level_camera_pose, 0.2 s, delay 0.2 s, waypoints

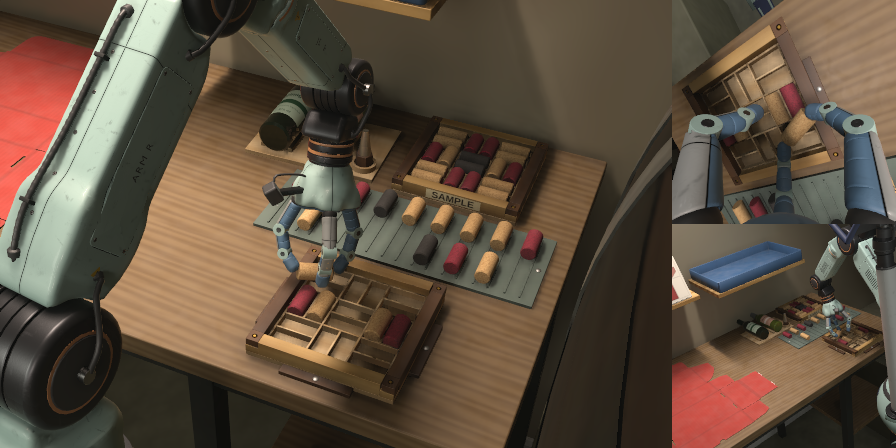R 1 844 959, -7 93 -35, -16 33 93, 55, tips 0 -35 146, 31 17 147, -31 18 147. Base. Camera 915, 2 62 78, 100 -3 0
R500711490493593465484533593055t500500500i500500500m500500500 B500500500

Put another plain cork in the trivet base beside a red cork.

R498711482485593466498534594040i496500499m504499499 B500501500
